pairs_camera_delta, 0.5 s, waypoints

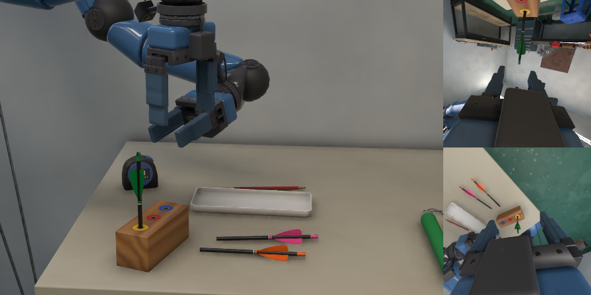R -56 -56 1067, -1 95 31, -61 24 -76, 94. L -87 -22 1227, -62 46 -64, 76 13 -64, 52. Camera 558, 1 -95 -31

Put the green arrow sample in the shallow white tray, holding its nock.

R: position x=+0 y=+0 z=+0 | L: position x=-7 y=+1 z=-16 rotation rx=-0.5 ry=-4.8 rz=+4.9
